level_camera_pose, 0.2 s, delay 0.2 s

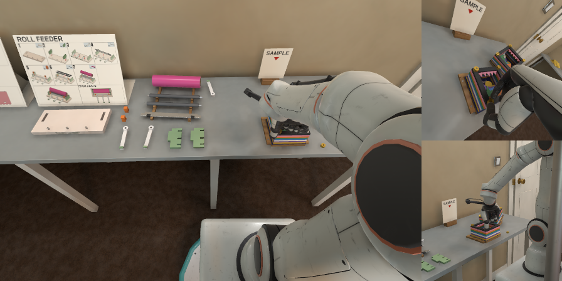R 264 612 477, 1 100 -1, 76 0 65, 1, tips 25 50 155, 25 84 157, 9 62 105, -14 57 94, -30 56 85. Base. Head 0 54. Camera 1473, 0 81 58, 100 0 0
R566653369501600499576500565001t500500500i500500500m500500500r500500500l500500500 B500500500 E500500

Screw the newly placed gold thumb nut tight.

R566653369501600500584499555000t500503498i501496498m500500495r500501496l501500496
